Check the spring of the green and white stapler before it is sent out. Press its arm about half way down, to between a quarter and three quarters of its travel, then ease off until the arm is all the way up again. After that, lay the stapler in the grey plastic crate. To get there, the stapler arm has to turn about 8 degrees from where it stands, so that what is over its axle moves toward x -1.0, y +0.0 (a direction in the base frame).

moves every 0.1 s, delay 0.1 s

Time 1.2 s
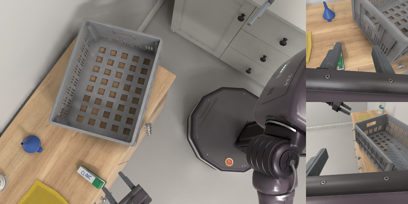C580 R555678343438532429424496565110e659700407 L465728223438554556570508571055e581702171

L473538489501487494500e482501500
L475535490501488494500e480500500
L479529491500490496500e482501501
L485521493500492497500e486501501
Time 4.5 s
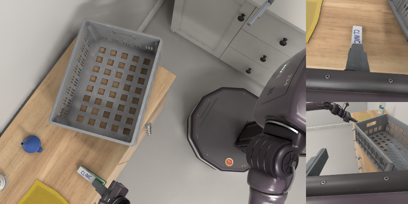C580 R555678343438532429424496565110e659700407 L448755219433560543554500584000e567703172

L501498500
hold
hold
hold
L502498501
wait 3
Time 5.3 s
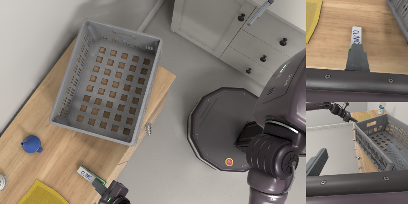C580 R555678343438532429424497565110e659700407 L448755219433560543554500584000e568703172

L499499502500500501540
L496500504500500501540
L494501505500500500540
L493502505500500500540
L492502505500500500540
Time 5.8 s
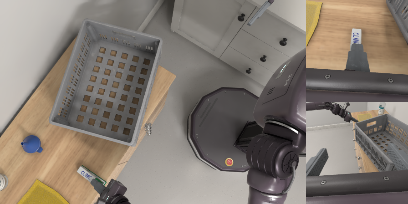C580 R555678343438532429424496565110e659700407 L446756220433560543554500584006e564702172

L493502506500500500540
L494504506500500500533
L494506504
L495510504e491502503
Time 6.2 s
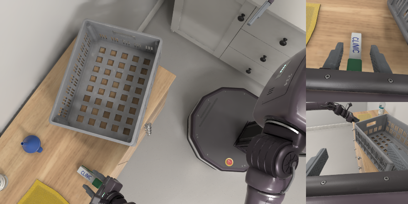C580 R555678343438532429424496565110e659700407 L442758223433560543554500584060e560701173

L497515503
L498517502
L499518502
L500515501
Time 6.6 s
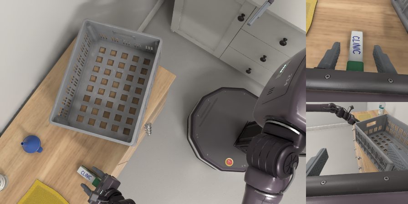C580 R555678343438532429424496565110e659700407 L440765224433560543554500584060e556701174

L501511501
L501506501
Le499503501
hold
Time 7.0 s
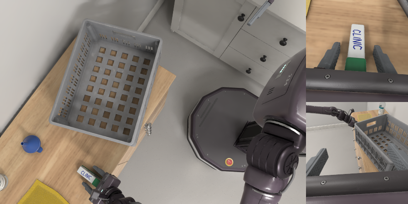C580 R555678342438532429424496565110e659700407 L440770224433560543554500584060e555702174

hold
L502498500500500500460
L502499500500500500460
L501499500500500500460
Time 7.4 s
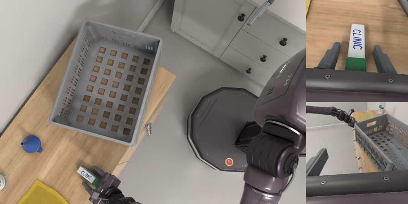C580 R555678343438532429424496565110e659700407 L440769224433560543554500584060e556702174

hold
L501498500500500500460
L501498500500500500461
hold
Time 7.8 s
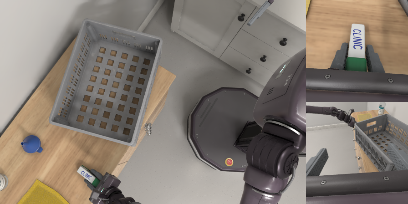C580 R555678343438532429424497565110e659700407 L440769224433560543554500584028e555702174

hold
L501497500
L502487500
L502474501
L502462501e505498498
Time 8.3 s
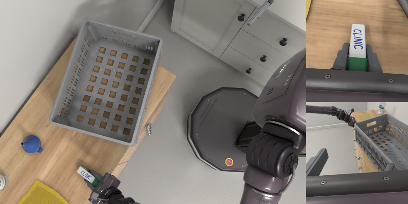C580 R555678342438532429424497565110e659700407 L440766224433560543554499584027e557701174

L501457501e505498498
L501463500e503496498
L501474500e500497499
L501486500e499499500
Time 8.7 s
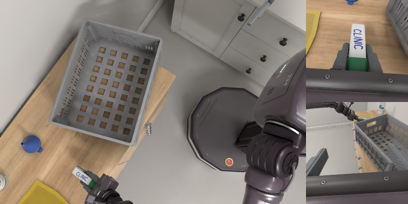C580 R555678343438532429424496565110e659700407 L440750224433560543554500584027e559700173

L501495500e499499500
Le499499500
hold
L501496501
L502486502500503501500
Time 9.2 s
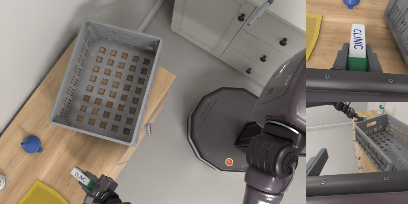C580 R555678342438532429424496565110e659700407 L440748224433560543554499584027e559700173

L503474504500507501500
L504463509500510500500e490493501
L504455516500513500500e483492503
L506454526500515500500e479488504
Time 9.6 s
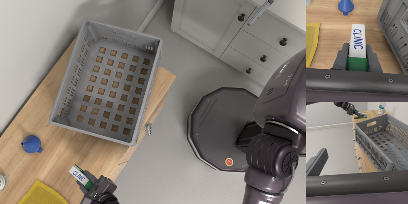C580 R555678342438532429424496565110e659700407 L441736227438560551563500578027e555697173

L508459535500516500500e477485505
L509468543500516500500e476483506
L510476548500515500500e475484508
L510484552500513500500
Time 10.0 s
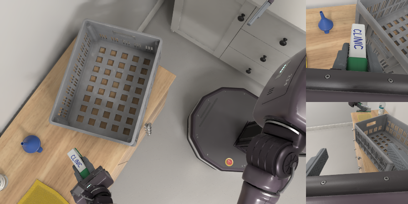C580 R555678343438532429424496565110e659700407 L443720243452560564580500560027e545691176

L510490553500512500500
L511496553500511500500
L511500552500510500500
L511503552500510501500
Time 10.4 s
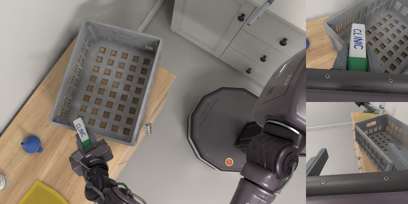C580 R555678343438532429424497565110e660700407 L447717266464561571589499545027e536683180

L510506552501510501500
L509509551501509500500
L508511551500508500500
L508514550500507500500
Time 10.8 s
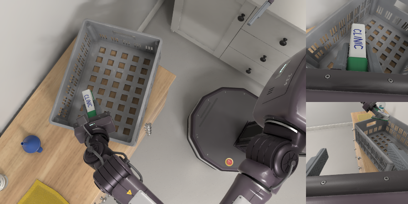C580 R555678343438532429424496565110e660700407 L450721289475560576595500532027e525676189

L507518549501507501500e475486529
L506522546501507501500
L504525543500506501500
L503531540500505500500
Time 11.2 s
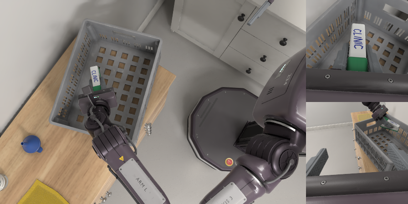C580 R555678343438532429424496565110e660700407 L453730311483560578598500521027e514672203

L502533538500504500500
L500537534500503501500
L499540530501502501500
L499542523
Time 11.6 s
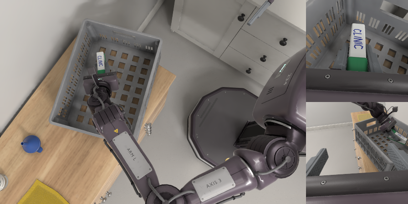C580 R555678343438532429424496565110e660700407 L453746327489561579599500514027e506676218

L498540515
L498533507e495514521
L499524501e497511514
L500516499
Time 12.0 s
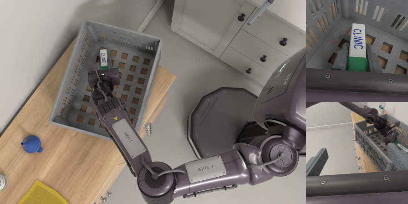C580 R555678343438532429424497565110e660700406 L452762334489560579599500514027e503683227

L500511498
L500504499
L501501499
hold
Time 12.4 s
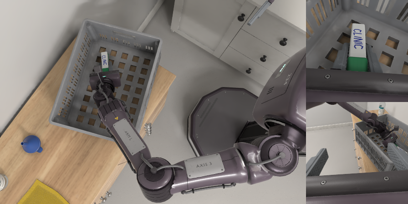C580 R555678343438532429424496565110e660700406 L452766334488560579599500514027e503685228

hold
L501500499499500500533
hold
hold
hold
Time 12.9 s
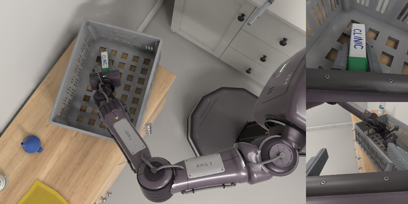C580 R555678343438532429424497565110e660700406 L452766334488560579599500514027e503684228

hold
hold
hold
hold
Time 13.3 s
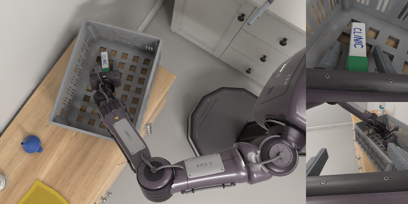C580 R555678343438532429424497565110e660700407 L452767334488560579599500514060e503684228

L501493499
L501482498
L501469497
L501459496
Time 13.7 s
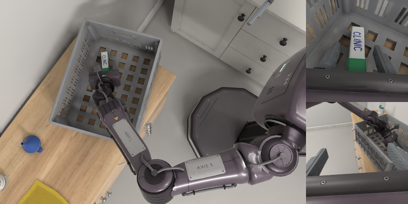C580 R555678343438532429424497565110e660700407 L452760333488560579599500514060e504681225

L501453494
L502451491
L503451486
L503453482
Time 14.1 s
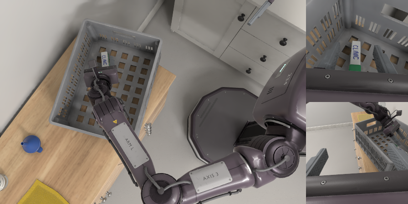C580 R555678343438532429424497565110e660700406 L453739329488560579599500515060e507673216

L504456478e511483480
L504460475
L504467477
L503477482
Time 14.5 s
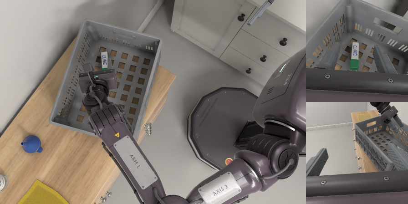C580 R555678343438532429424496565110e660700407 L454722319488560579599500515060e513667206

L502487489
L501495495
hold
L501499500
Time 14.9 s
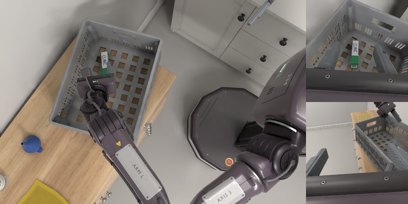C580 R555678343438532429424497565110e660700407 L455719316488560579599500515060e514667204

hold
hold
hold
hold
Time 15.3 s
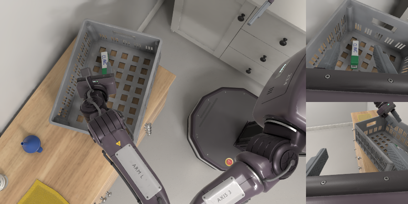C580 R555678343438532429424496565110e660700407 L455719316488560579599500514060e514667204

hold
hold
hold
hold
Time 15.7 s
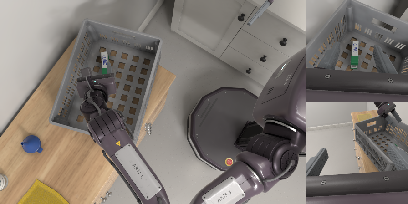C580 R555678343438532429424497565110e660700407 L455719316489560579599500514060e514667204

done
